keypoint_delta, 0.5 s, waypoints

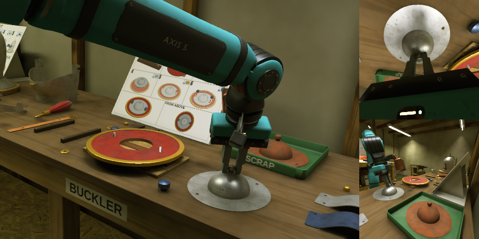R 132 287 657, 0 95 30, -100 0 0, 17. Camera 342, 2 28 96, 100 -7 0

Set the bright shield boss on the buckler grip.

R424432547504500491540501502
